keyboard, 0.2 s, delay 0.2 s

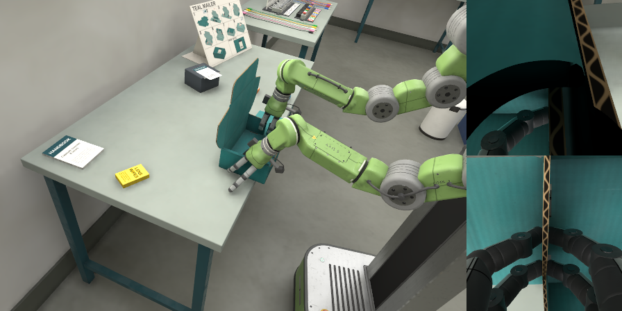R 218 673 959, -13 99 5, -38 0 -93, 0, tips 19 -6 145, 18 6 145, -18 6 144, -18 -6 145. L 114 692 748, -45 86 24, -46 1 -89, 126, tips 18 101 131, 18 -107 124, -18 2 140, -18 25 154. Base. Camera 1506, 9 65 76, 99 -13 0

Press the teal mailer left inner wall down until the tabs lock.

-
